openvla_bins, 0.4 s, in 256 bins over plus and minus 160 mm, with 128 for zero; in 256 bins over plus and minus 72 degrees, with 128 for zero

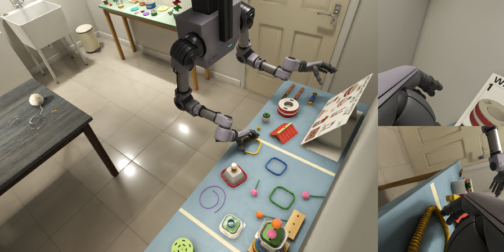R 335 101 1407, 64 68 36, 49 -72 49, 96, tips 15 -15 121, 26 105 124, 5 99 126, -15 96 122, -38 95 107. L 788 -282 1439, 65 75 -11, -76 64 -15, 96, tips 15 12 123, 26 -105 124, 5 -106 125, -16 -106 122, -40 -102 103. Base. Camera 1151, -13 -67 -73

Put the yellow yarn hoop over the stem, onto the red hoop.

128 127 127 128 128 128 232 128 128 128 128 128 128 128 128 128 128 128 128 128 128 128 128 128 128 128 128 128 255 128 128 128 128 128 128 128 128 128 128 128 128 128 128 128 128 128 128
